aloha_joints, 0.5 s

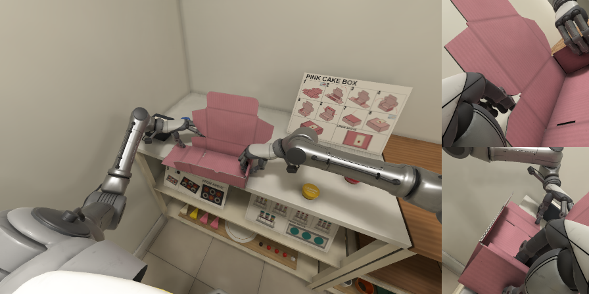R joints 71 33 -76 102 88 -38 -17, 563 114 907, -1 19 -98, -5 98 19, 7, tips 17 40 133, 24 62 133, 7 64 133, -11 64 131. L joints 16 35 20 94 88 -81 -51, 625 403 907, 29 -43 -85, -53 67 -52, 98, tips 9 6 133, 24 -104 137, 6 -112 135, -11 -113 131. Torso joints 730. Base. Head 25 43. Camera 128 33 1434, 66 30 -69, 42 -91 0
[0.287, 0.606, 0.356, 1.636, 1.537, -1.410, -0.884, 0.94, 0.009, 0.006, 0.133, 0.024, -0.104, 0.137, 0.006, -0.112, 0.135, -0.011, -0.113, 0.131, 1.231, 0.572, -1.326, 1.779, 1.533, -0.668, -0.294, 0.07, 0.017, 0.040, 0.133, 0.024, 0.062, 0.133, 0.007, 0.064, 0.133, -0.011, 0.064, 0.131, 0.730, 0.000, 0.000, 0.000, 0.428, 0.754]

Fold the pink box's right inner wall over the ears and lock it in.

[0.283, 0.586, 0.365, 1.612, 1.553, -1.401, -0.916, 0.96, 0.010, 0.007, 0.133, 0.025, -0.106, 0.136, 0.007, -0.113, 0.135, -0.011, -0.113, 0.131, 1.289, 0.531, -1.367, 1.754, 1.492, -0.739, -0.214, 0.00, 0.020, 0.068, 0.121, 0.022, 0.051, 0.129, 0.006, 0.061, 0.132, -0.011, 0.061, 0.130, 0.729, 0.000, 0.000, 0.000, 0.426, 0.755]
